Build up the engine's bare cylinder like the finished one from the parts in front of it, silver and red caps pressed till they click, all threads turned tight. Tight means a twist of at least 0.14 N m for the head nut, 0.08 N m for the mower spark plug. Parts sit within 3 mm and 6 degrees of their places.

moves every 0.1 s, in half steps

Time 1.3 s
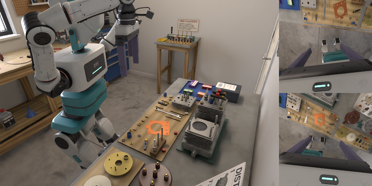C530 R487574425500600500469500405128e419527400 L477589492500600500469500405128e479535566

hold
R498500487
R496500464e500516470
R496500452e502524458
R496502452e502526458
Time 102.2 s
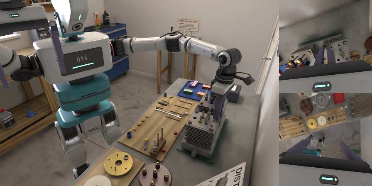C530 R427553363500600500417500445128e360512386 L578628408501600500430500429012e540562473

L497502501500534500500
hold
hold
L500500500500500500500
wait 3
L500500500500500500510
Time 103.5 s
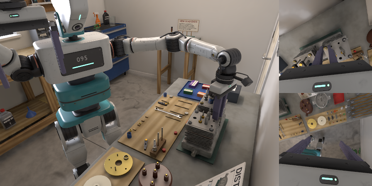C530 R427553363500600500417500445128e360512386 L578628408501600500425500434021e540562473

L497500501499444502500
L500502500502416501500
L500500500502398501500
L500500500500388500500
L500500500500386500500
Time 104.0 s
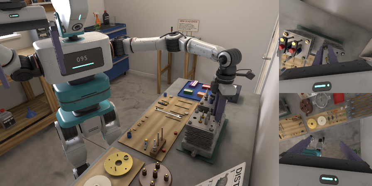C530 R427553363500600500417500445128e360512386 L577628408500600500504500400021e540562473

L500500500500386500500
L500500500500386500500
L500500500500386500500e499492504
L500500500500386500500
L501500498501388498500
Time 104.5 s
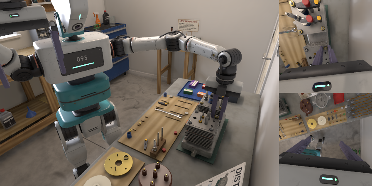C530 R427553363500600500417500445128e360512386 L577628408500600500590500456021e540561473

L501500498501388498500
L500500500500386500500
L500500500498386499500
L500498500498386499500
L500498500500386500500e496488499
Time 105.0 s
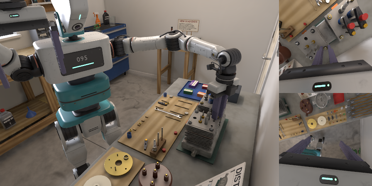C530 R427553363500600500417500445128e360512386 L577628408500600500581500559021e540560473

L500500500500386500500
L500500500500386500500
L500500500500388500500
L500500500500388500500
L498500499500386500500
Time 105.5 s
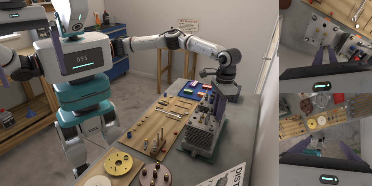C530 R427553363500600500417500445128e360512386 L578628408500600500487500599021e539558473

L500500500500386500500
L500502500500386500500
L500502500500388500500
L500500500500406500500
L500498500500430500479
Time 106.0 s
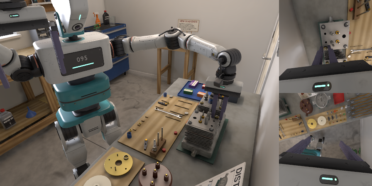C530 R427553363500600500417500445128e360512386 L578628408500600500411500545021e539557473

L500500500500460500500e497492497
L500500500500486500500
hold
L500500500500502500500
L500500500500524500500
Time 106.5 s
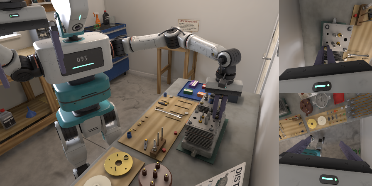C530 R427553363500600500417500445128e360512386 L578628408500600500407500537012e538556472

L500500500500554500500
L500500500500580500500
L500500500500598500500
L500500500500606500500
L500500500500610500500
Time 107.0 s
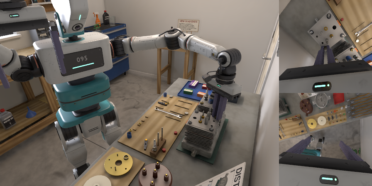C530 R427553363500600500417500445128e360512386 L577628408500600500466500594012e539558473

L500500500500610500500
L500500500500608500500
L501500498500608500500
L501500498500610500500
L501500498500610500500e498496499
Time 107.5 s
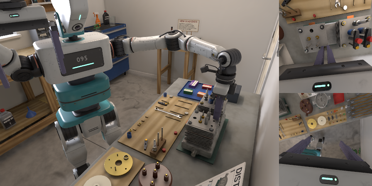C530 R427553363500600500417500445128e360512386 L577628408500600500564500577012e539560473

L501500498500608500500
L501500498500608500500
L501500498500610500500
L501500498500610500500
L501500498500610500500
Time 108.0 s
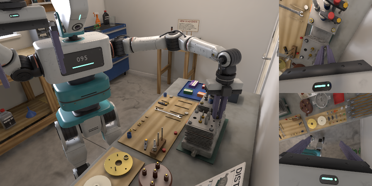C530 R427553363500600500417500445128e360512386 L578628408500600500599500485012e540560473

L501500498500610500500
L499500497500610500500
L499500497500610500500
L499500497500610500500
L499500497500610500500
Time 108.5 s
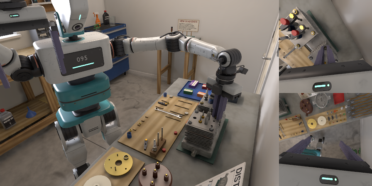C530 R427553363500600500417500445128e360512386 L578628408500600500538500407012e540562473

L498500499500608500500
L498500499500592500500
L498500499500568500500
L498500499500540500500
hold
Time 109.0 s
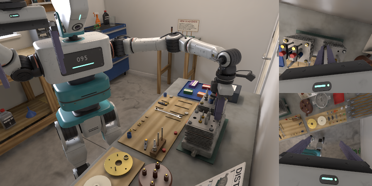C530 R427553363500600500417500445128e360512386 L578628408500600500477500403012e540562473

hold
L498500499500530500500e499492497
L498500499500556500500
L498500499500566500500
L498500499500562500500
